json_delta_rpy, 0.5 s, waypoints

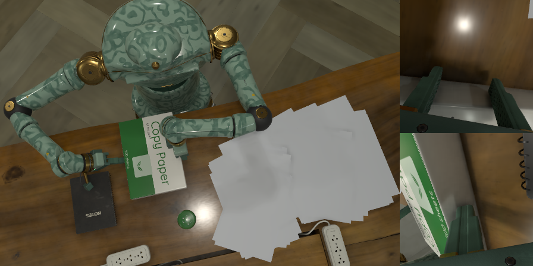R 488 -224 32, 0 77 -64, -2 -64 -77, 0. L 494 16 30, 17 6 -98, 99 -1 17, 60. Camera 728 40 1286, -22 4 -97, 20 98 0

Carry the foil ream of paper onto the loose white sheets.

{"right": {"position": {"x": -1.2, "y": 10.1, "z": 43.1}, "rotation": {"roll": 1.4, "pitch": -0.3, "yaw": -0.1}, "grip": 0.01}, "left": {"position": {"x": -1.1, "y": -6.4, "z": 43.0}, "rotation": {"roll": -0.3, "pitch": -0.4, "yaw": -0.4}}}
